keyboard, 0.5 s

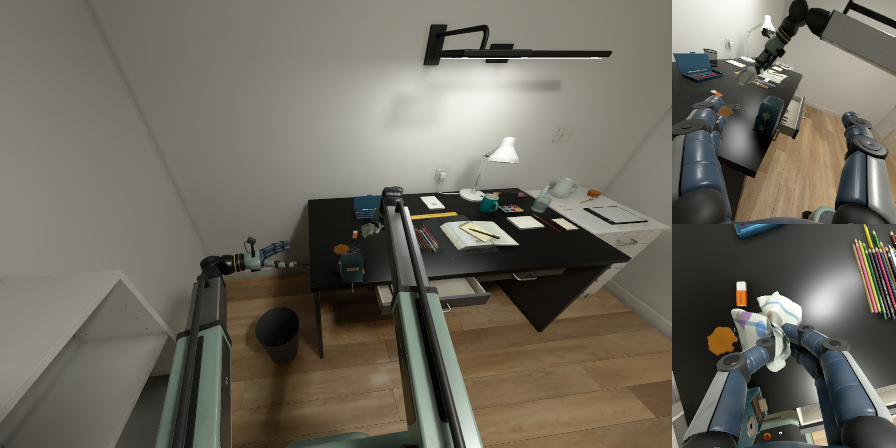R 203 617 819, 2 89 45, 99 4 -12, 0, tips 0 -7 147, 12 5 147, -12 5 149. L -167 562 579, 94 7 32, 33 -25 -91, 126, tips 0 75 145, 12 -74 147, -12 -74 147. Camera 1535, 0 60 80, 100 0 0

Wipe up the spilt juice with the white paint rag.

-
